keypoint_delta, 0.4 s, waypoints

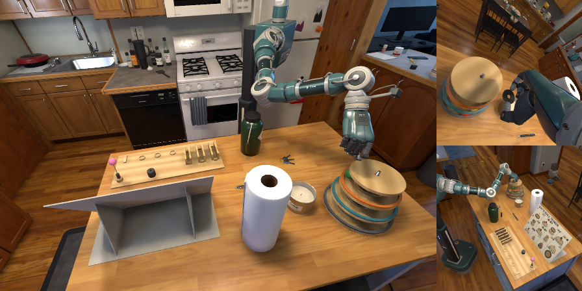R 408 438 469, 0 100 1, -14 1 -99, 18, tips 17 24 107, 17 69 109, 6 44 66, -10 42 59, -21 41 53. Base. Camera 667, -2 64 77, 100 4 0

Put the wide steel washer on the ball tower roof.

R557515459499501484503500513t500503498i501495498m500501498r500500500l500500499
